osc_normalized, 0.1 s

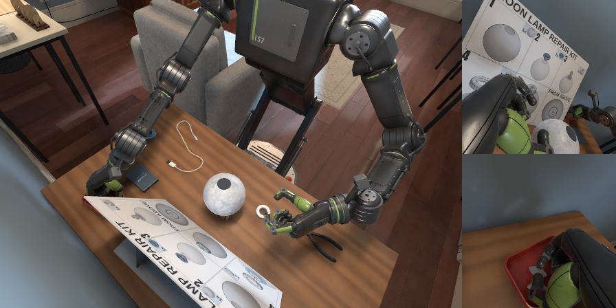R 687 -167 4, 27 24 -93, 67 -75 0, 2, tips 17 34 106, 19 57 108, 6 45 62, -10 42 56, -22 42 51. L 474 242 170, 10 -97 -21, -100 -10 -1, 25, tips 16 -19 106, 16 -74 108, 6 -44 74, -10 -40 66, -22 -39 60. Base. Camera 737 298 699, -50 -33 -80, -60 80 5

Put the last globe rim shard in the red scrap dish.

[0.003, 0.000, 0.008, 0.000, 0.000, 0.000, 1.00, -0.006, -0.013, 0.000, -0.006, 0.019, 0.006, 0.000, 0.000, 0.000, 0.000, 0.000, 0.000, 0.000, 0.000, 0.000, 0.000, 0.000, 0.000, 0.000, 0.000, 0.000, 0.48, 0.000, 0.000, 0.000, 0.000, 0.000, 0.000, 0.000, 0.000, 0.000, 0.000, 0.000, 0.000, 0.000, 0.000, 0.000, 0.000, 0.000, 0.000]
